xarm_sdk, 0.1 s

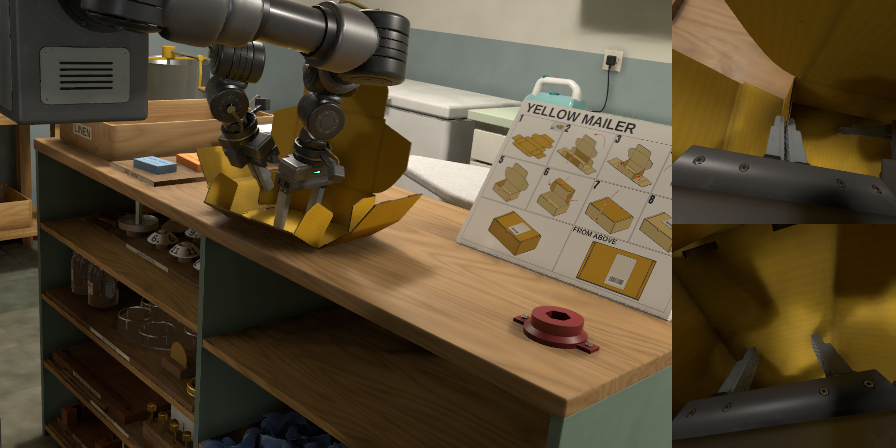R 507 1 16, -4 21 -98, -98 -21 0, 74. L 510 117 55, 52 11 -85, 20 -98 0, 3. Base. Camera -339 -1216 454, 59 76 -29, 80 -59 8
right.set_servo_cartesian([507.1, 1.2, 16.5, -179.9, 12.2, -77.7])
right.set_gripper_position(568)
left.set_servo_cartesian([509.6, 116.7, 54.5, -179.8, -32.3, 11.6])
left.set_gripper_position(20)
base.move(0.0, 0.0, 0.0)

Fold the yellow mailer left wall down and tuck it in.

right.set_servo_cartesian([509.4, 0.1, 5.3, -179.9, 12.1, -78.4])
right.set_gripper_position(573)
left.set_servo_cartesian([508.8, 115.1, 46.5, -179.9, -31.1, 11.1])
left.set_gripper_position(0)
